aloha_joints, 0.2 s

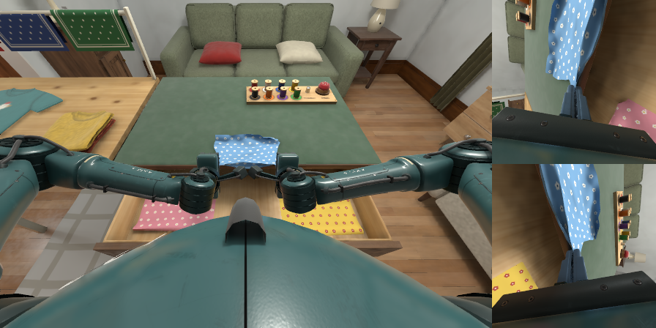R joints 68 36 -104 128 6 -90 11, 437 -104 806, 80 -1 -60, 60 0 80, 2. L joints 69 34 -105 128 7 -91 12, 436 93 807, 80 -1 -60, -60 0 -80, 2. Torso joints 317. Base. Head 0 52. Camera 104 0 1238, 62 0 -79, 0 -100 0
[1.198, 0.598, -1.832, 2.234, 0.120, -1.587, 0.218, 0.02, 1.179, 0.634, -1.814, 2.243, 0.107, -1.578, 0.195, 0.02, 0.317, 0.000, 0.000, 0.000, -0.001, 0.908]

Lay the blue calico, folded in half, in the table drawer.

[1.254, 0.609, -1.731, 2.277, 0.351, -1.612, 0.153, 0.00, 1.234, 0.650, -1.723, 2.289, 0.329, -1.596, 0.132, 0.00, 0.317, 0.000, 0.000, 0.000, -0.001, 0.908]
